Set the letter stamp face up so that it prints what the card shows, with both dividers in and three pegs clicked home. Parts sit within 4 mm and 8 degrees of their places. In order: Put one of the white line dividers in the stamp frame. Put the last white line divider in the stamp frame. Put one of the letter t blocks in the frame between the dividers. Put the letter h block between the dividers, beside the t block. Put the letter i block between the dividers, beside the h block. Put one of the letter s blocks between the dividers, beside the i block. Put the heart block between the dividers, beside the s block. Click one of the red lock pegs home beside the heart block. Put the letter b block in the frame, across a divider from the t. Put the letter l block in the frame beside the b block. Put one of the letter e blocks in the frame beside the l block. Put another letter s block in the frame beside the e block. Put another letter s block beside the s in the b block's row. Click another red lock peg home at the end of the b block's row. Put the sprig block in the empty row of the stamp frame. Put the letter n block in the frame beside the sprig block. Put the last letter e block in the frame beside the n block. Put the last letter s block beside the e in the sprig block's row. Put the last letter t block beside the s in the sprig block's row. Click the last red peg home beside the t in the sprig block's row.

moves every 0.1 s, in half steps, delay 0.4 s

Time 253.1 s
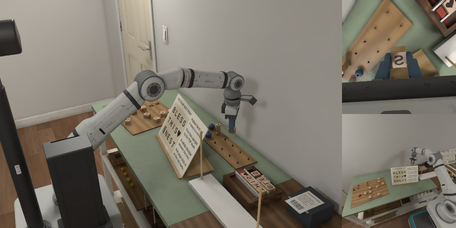C528 R550701592500600500471500404027e467626554

R511514480500486500500 B500500500
R524530455500472500500
R541552424500454500500
R552566407500442500500
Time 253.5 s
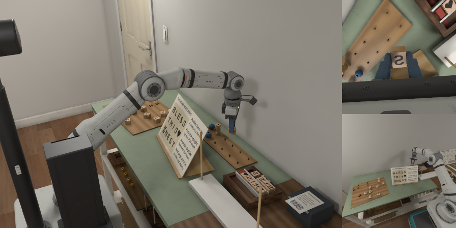C528 R550701592500600500471500404027e467626553

R557574398500436500500
R557572398500436500500
R546558417500448500500
R532542441500462500500
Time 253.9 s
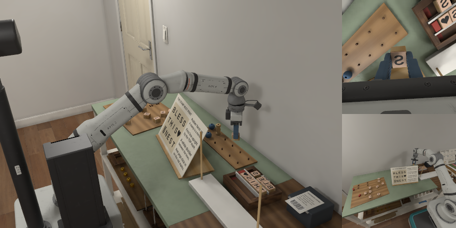C528 R554706584500600500488500401027e470629550

R515532471498480500500
R506528489
R500516500
R500506502
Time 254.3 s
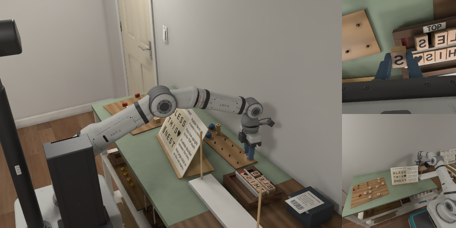C528 R565721564499600501530501405027e479639541

hold
hold
hold
R498500500
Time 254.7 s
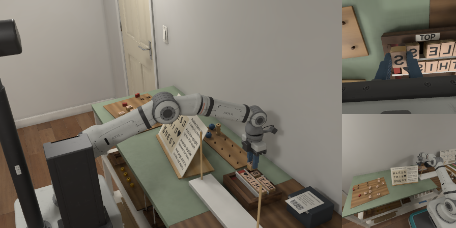C528 R567726561499600500538500408027e481643539

R498506500
R498510500
R498512500
R498512498
R498512498
